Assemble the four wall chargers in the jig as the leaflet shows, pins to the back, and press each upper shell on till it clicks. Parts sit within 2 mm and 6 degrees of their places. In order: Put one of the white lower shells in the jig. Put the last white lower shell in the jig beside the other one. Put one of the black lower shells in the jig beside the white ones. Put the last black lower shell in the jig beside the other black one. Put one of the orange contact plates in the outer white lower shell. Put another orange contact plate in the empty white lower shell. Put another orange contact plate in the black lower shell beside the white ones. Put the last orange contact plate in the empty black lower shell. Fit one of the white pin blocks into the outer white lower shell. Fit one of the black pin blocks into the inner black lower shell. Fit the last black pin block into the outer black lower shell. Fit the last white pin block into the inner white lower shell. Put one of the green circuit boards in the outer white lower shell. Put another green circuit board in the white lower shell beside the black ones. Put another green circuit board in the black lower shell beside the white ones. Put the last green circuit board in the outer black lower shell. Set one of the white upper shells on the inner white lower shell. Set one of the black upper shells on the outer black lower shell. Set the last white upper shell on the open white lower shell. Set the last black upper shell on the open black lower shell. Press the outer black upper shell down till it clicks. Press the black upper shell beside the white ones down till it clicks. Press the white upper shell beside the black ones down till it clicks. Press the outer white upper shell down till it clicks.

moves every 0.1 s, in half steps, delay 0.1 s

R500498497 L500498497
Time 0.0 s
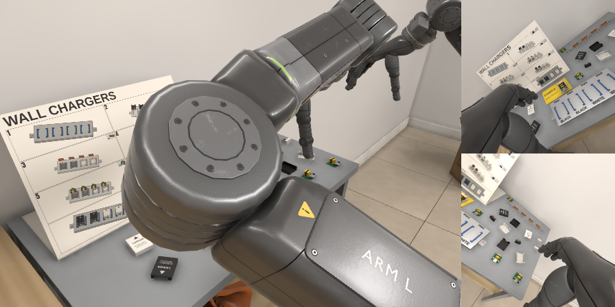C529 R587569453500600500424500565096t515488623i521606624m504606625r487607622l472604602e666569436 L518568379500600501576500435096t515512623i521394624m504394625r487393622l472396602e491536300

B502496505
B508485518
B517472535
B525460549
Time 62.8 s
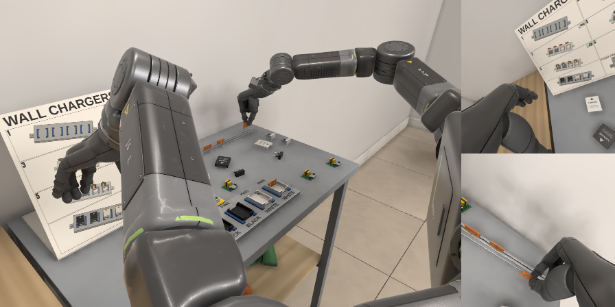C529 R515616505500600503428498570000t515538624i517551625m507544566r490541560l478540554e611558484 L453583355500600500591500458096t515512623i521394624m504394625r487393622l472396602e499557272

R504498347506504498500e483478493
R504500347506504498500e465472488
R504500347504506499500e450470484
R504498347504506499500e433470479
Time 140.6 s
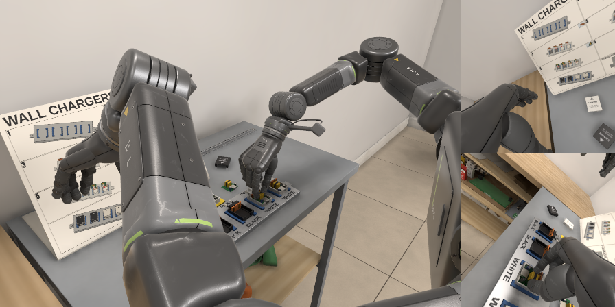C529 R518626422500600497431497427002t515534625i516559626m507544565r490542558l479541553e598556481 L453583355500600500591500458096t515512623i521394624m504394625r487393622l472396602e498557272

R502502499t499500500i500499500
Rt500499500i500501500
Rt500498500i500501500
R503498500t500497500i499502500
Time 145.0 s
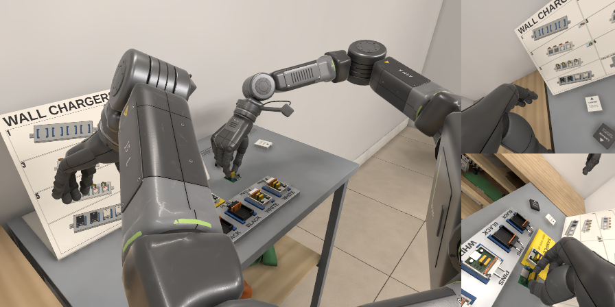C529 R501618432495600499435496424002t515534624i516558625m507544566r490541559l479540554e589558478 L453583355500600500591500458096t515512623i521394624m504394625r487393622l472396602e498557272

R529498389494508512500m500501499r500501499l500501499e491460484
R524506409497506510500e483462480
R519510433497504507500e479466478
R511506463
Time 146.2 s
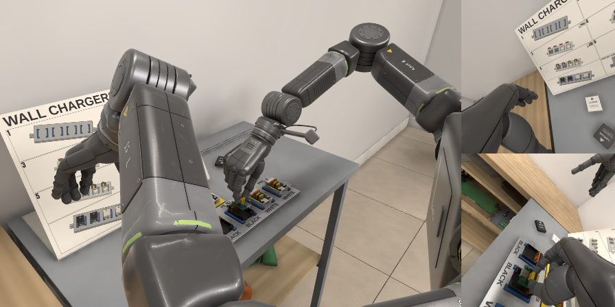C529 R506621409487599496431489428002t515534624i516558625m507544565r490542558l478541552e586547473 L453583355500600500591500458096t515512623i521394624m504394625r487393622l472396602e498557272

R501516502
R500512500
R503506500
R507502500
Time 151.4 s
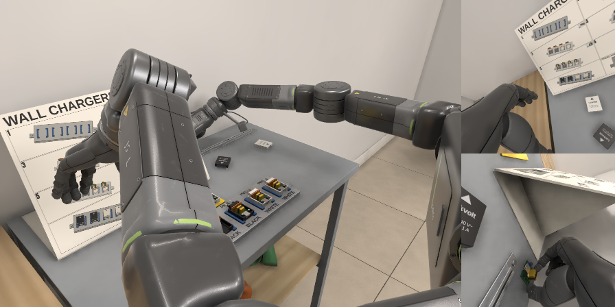C529 R462631489452584524440488421010t515528624i515563626m506544574r490540566l479539560e568582467 L453583355500600500591500458096t515512623i521394624m504394625r487393622l472396602e499557272

Rt500504500i501495500
R505496497t500504500i501495500
Rt500499500
Rt500504499i500495499m500500499r500500499
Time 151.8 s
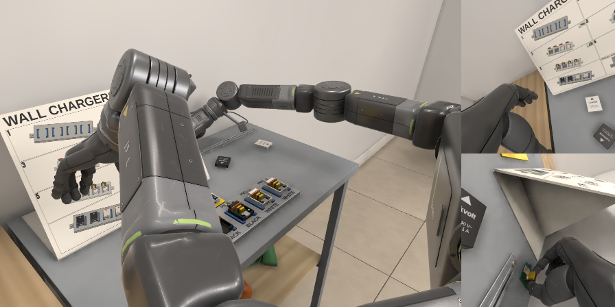C529 R463631488452584524440488421005t515531625i516558626m506544574r490540566l479539560e569581468 L453583355500600500591500458096t515512623i521394624m504394625r487393622l472396602e499557272

Rt500506498i500494498m500500497r500500497l500500498
Rt501508498l500500497
Rt501508498i501494498m500500497r500500497
Rm500500497r500500497l501500497
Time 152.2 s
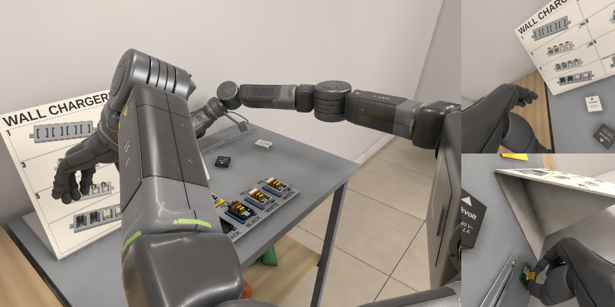C529 R463631488452584524440488421003t515532624i516557626m506544572r490540563l479539557e569581468 L453583355500600500591500458096t515512623i521394624m504394625r487393622l472396602e499557272

Rm500500497r500500497
Ri501493498m500500497r500500497l500501498
Rm500500497r500501498l500501498
Rm500500497
R502490499
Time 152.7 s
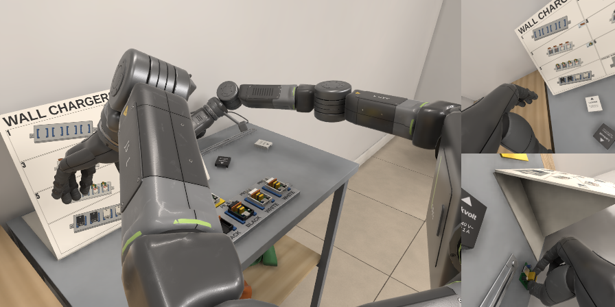C529 R463631488452584524440488421003t515532624i516557626m506544568r490540560l479540554e569581468 L453583355500600500591500458096t515512623i521394624m504394625r487393622l472396602e499557272

R502476499t501508498m500500498r499501498l500501499
R513452494
R536428485500500503500
R565426474e592442560
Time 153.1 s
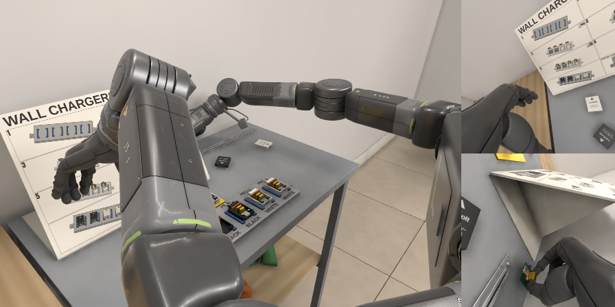C529 R463627488452584524440488421003t515532624i516557626m506544565r490541558l479541553e570579469 L453583355500600500591500458096t515512623i521394624m504394625r487393622l472396602e499557272

R588450462500500503500
R604476453498500501500
R616492445498500504500
R625496441496500505500e632482534
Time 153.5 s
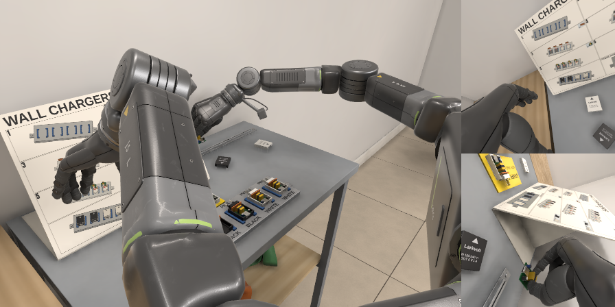C529 R481616481450583525440487421003t515532624i516557626m506544565r490541558l478541553e597569483 L453583355500600500591500458096t515512623i521394624m504394625r487393622l472396602e499557272

R628500431496500505500e631482522
R624500422498500504500
R605498403498500504500
R584500387498500504500
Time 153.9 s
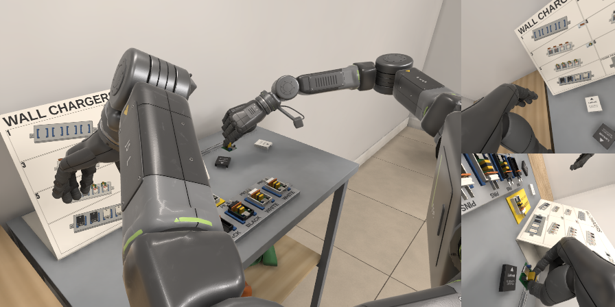C529 R502616470447582524440484422003t515532624i516557626m506544565r490541558l478541553e616566485 L453583355500600500591500458096t515512623i521394624m504394625r487393622l472396602e499557272

R546500379498498504500
R519500378497498502500
R493500380497500502500e450516501
R475498371498500504500e421534502
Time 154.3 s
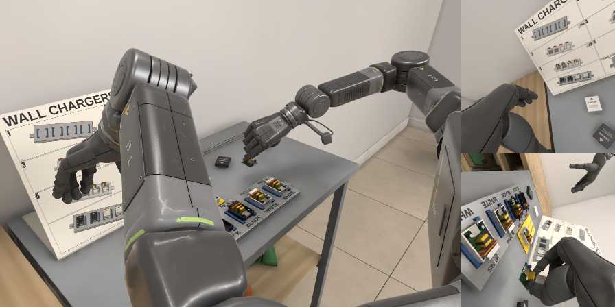C529 R512617445445580523441481422003t515532624i516557626m506544565r490541558l478541553e620565485 L453583355500600500591500458096t515512623i521394624m504394625r487393622l472396602e498557272

R460498367498500504500e391540494
R451494365497500507500e375532483
R451498365e365530468
R451498365499502506500e360530455
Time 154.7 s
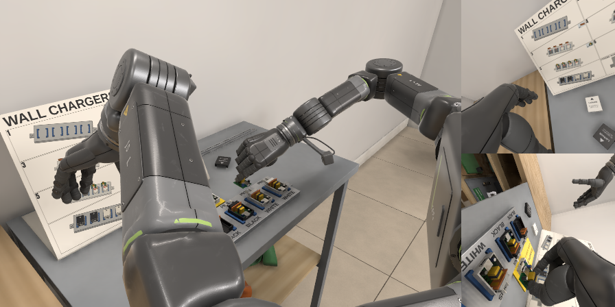C529 R504617419443579522441479422003t515532624i516557626m506544565r490541558l478541553e596572483 L453583355500600500591500458096t515512623i521394624m504394625r487393622l472396602e498557272

R457502381498502504500e375528449
R465506405
R478508437
R492506469
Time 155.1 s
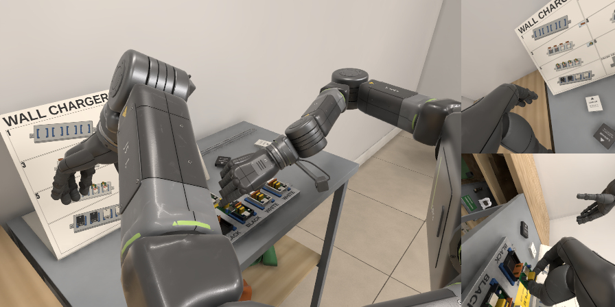C529 R496618398442578522441477423003t515532624i516557626m506544565r490541558l478541553e576577473 L452583355500600500591500458096t515512623i521394624m504394625r487393622l472396602e498557272

hold
hold
hold
hold
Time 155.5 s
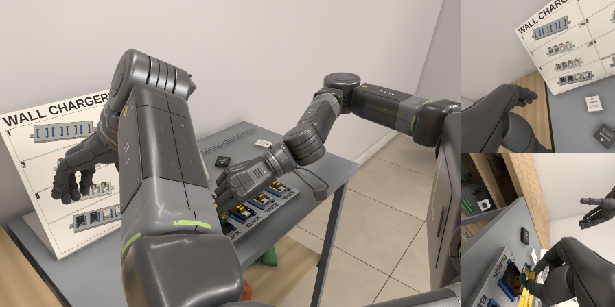C529 R495618395441578522441477423003t515532624i516557626m506544565r490541558l478541553e575577473 L453583355500600500591500458096t515512623i521394624m504394625r487393622l472396602e498557272

hold
R501498502
R500500503
hold
hold
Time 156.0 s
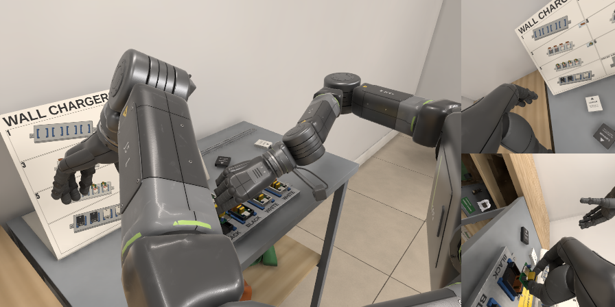C529 R495619395441578521441477423003t515532624i516557626m506544565r490541558l478541553e575577473 L453583355500600500591500458096t515512623i521394624m504394625r487393622l472396602e498557272

hold
R500506500
R500516500500500497500
R500522500
R500518500
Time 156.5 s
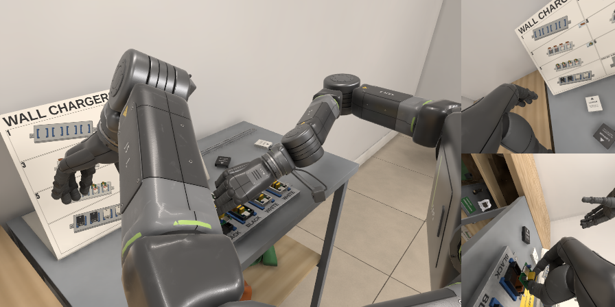C529 R495620395442578521441477423003t515532624i516557626m506544565r490541558l478541553e575579473 L453583355500600500591500458096t515512623i521394624m504394625r487393622l472396602e498557272

R500514500
R503508500
R506504501
R507500500502500499500
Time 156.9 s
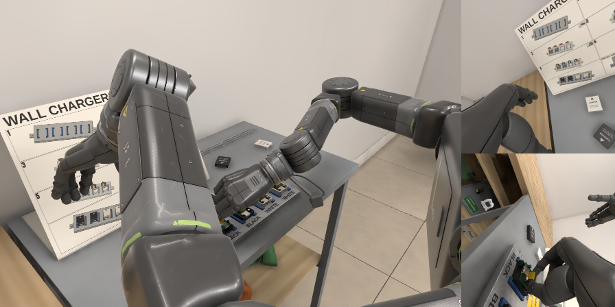C529 R494624395443579522441478423003t515532624i516557626m506544565r490541558l478541553e575581472 L453583355500600500591500458096t515512623i521394624m504394625r487393622l472396602e498557272

R504502499502500489500
R499504498503498480500
R494504499502500479500
R494504499501500484500
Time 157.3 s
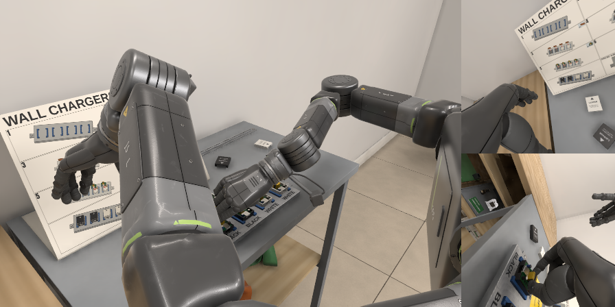C529 R495625395447582522440482422003t515532624i516557626m506544565r490541558l478541553e573578472 L453583355500600500591500458096t515512623i521394624m504394625r487393622l472396602e498557272

hold
hold
hold
R503498500t500503499i500496499
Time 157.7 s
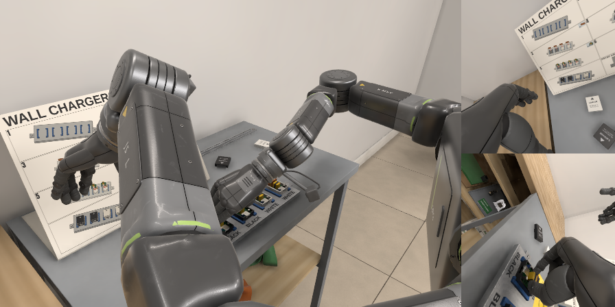C529 R494626395453585523438487422003t515532624i516557626m506544565r490541558l478541553e571575470 L453583355500600500591500458096t515512623i521394624m504394625r487393622l472396602e498557272

R503500500t500499500i500499500
Ri500501500
Rt500498500i500502500
R501498502502500499500t501497500
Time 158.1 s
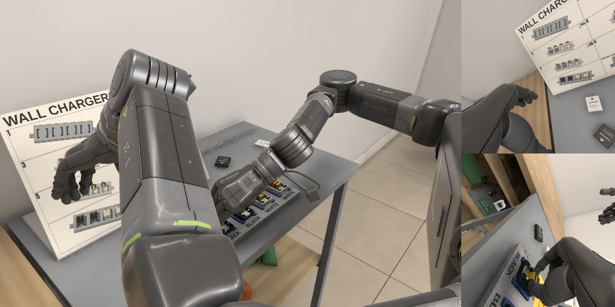C529 R494626395453585523439487422004t515532624i516558626m506544565r490541558l478541553e571575470 L453583355500600501591500458096t515512623i521394624m504394625r487393622l472396602e498557272

R501494502t501496500i500503499
R503484500t501489500i499512499m500499503r500500502l500499502e500482500
R504474502t501482500i499517499m500498504r500499504l500499504e503476500
R504466502t500480500i499513500m500498504
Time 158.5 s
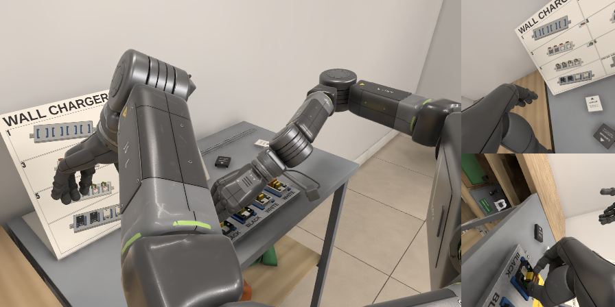C529 R494625395454586523438488422009t515529624i516562625m506544566r490541558l478541553e571574470 L453583355500600500591500458096t515512623i521394624m504394625r487393622l472396602e498557272

R503466500t500493500m500500506l500500503
R502476499t499502501m500501505r500500502
R502488499t500506500r500500502l500500502
Rt500504500r500500502
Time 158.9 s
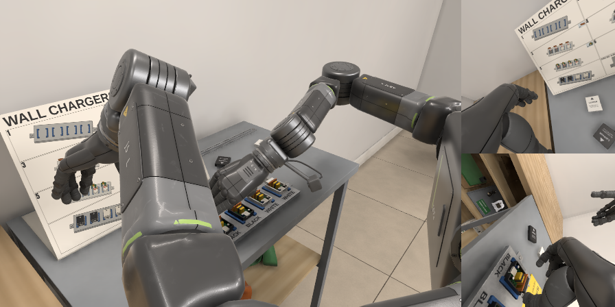C529 R494619395454585523438488422030t515514624i515575625m506543573r490540562l478540557e571570470 L453583355500600500591500458096t515512623i521394624m504394625r487393622l472396602e498557272

Rt500502500r500500502l501500501
Rm500500501r500500502
Rt500500501i500501501
Rt500493501i502509502m499501512
Rt500482501i504518501m498514534l500499501
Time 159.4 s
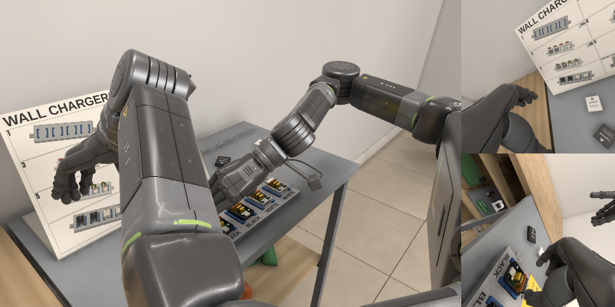C529 R494619395454585523438488422029t515517625i515578626m506543577r490540565l479540559e571569470 L453583355500600500591500458096t515512623i521394624m504394625r487393622l472396602e499557272

Rt500474499i505525498m499537546r500500501
Rt500477498i506518498m501558537
Ri505511498m502543518
Ri504505499m501526502
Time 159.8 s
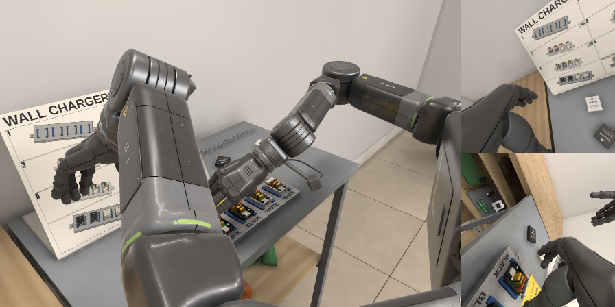C529 R494619395454585523438488422089t515491624i521602625m506588626r490540566l478539560e571569470 L453583355500600500591500458096t515512623i521394624m504394625r487393622l472396602e499557272

Rm500511499
Rm500507499
hold
hold
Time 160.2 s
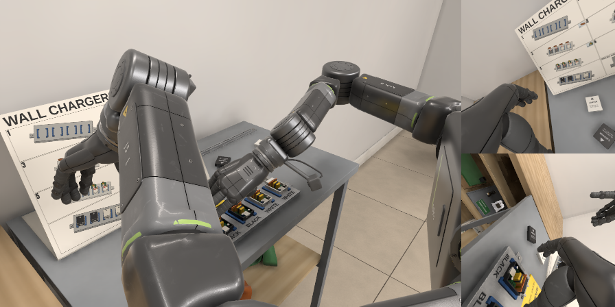C529 R494619395454585523438488422096t515488623i524606624m506606625r490540566l478539560e571569470 L453583355500600500591500458096t515512623i521394624m504394625r487393622l472396602e499557272

R478494496497502495500t500509501i500491501m500495500
R451488490495504489500t500515501i500486501m500489500
R420486483488508479500t500515501i500486501m500488500
R399490479484510470500t500505500i500495500m500488500
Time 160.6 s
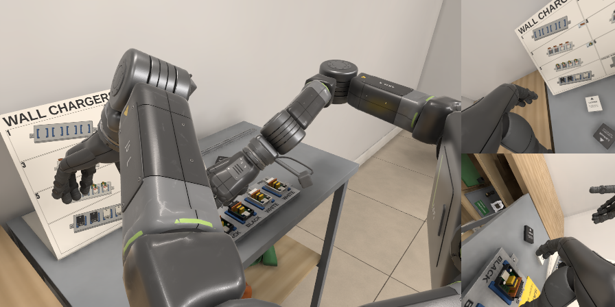C529 R486618394461589521436490424077t515502624i524592625m506596625r490540566l478539560e566567465 L453583355500600500591500458096t515512623i521394624m504394625r487393622l472396602e498557272

R386492478479514463500t500504500i500495500m500495500
R385492476476514463500m500495500
R396498478476514466500t500506500i500499500m500499500r500500499
R407502483479512471500t500501500i500499500m500498500r500501500
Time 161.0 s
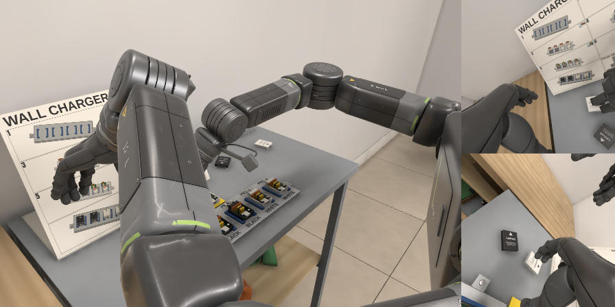C529 R465618388486599510427496431067t515506624i524588625m506589625r490540566l478539560e551568448 L452583355500600500591500458096t515512623i521394624m504394625r487393622l472396602e499557272

R421510485484508477500r500501500
R435520487487506482500r500500501
R458526493492504489500m500499500
R482516498
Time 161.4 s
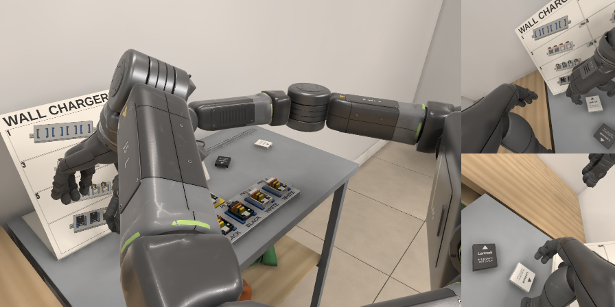C529 R452621385500600501424501435067t515506624i524588625m506588625r490540566l478539560e542574429 L452583355500600500591500458096t515512623i521394624m504394625r487393622l472396602e499557272

R498504501498502501500
R504498502
hold
R503500500t500502500i500498500m500498500
